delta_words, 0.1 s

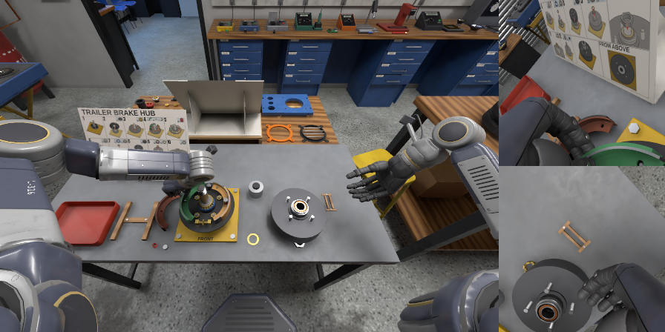R 299 455 319, -90 43 -5, 43 90 8, 64, tips 15 8 124, 21 86 126, 4 86 125, -12 86 122, -28 89 109. L -231 579 360, -3 100 -3, 93 2 -37, 0, tips 15 -40 124, 22 -54 125, 6 -54 126, -10 -43 56, -22 -42 50. Base. Head 0 50. Camera 681, 0 77 64, 100 0 0

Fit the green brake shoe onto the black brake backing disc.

R right 0 tipaway 0 open 1t500500500m500500500r500500500l500500500 L down 6 tipaway 0t504459476i496520490m498521487r500500500l500500500 B500500500
